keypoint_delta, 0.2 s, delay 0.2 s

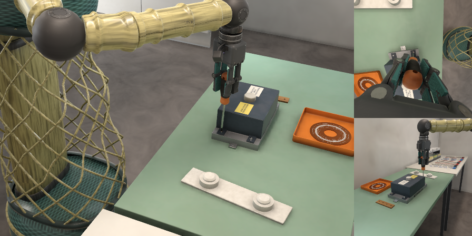R 163 691 1249, 0 100 0, -67 0 75, 30. Camera 1701, 2 54 84, 100 -3 0

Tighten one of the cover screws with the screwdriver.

R499502499462501498539501504
